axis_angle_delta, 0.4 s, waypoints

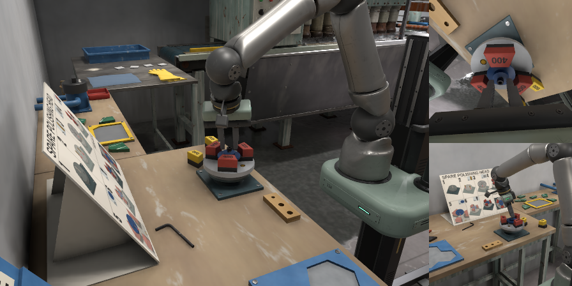R 482 -48 113, -21 -26 -94, 89 -46 -7, 22. Base. Camera 842 655 471, -38 -83 -41, -91 41 1

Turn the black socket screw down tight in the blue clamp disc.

position: -0.2 -0.1 -1.0; rotation: 0.75 -0.52 0.42 20.9
base: 0.0 0.0 0.0
